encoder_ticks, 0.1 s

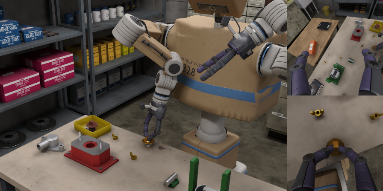R joints 110 -13 -120 135 -69 -16 -20, 258 -120 844, 29 -8 -95, -28 -96 0, 6, tips 0 -10 145, 0 13 146. L joints 135 59 -76 130 -70 18 -146, 379 190 1219, 58 -52 -62, -76 -62 -20, 126, tips 0 75 146, 0 -74 147. Torso joints 470. Base. Camera 1113 687 1526, -66 -64 -40, -70 71 1
3302,1896,687,3581,1257,1871,1821,6,0,-10,145,0,13,146,3582,2723,1188,3531,1250,2254,384,126,0,75,146,0,-74,147,470,0,0,2048

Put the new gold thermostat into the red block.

3332,1916,714,3595,1255,1905,1819,0,0,10,135,0,-16,129,3582,2723,1188,3531,1250,2255,384,126,0,75,146,0,-74,147,470,0,0,2048
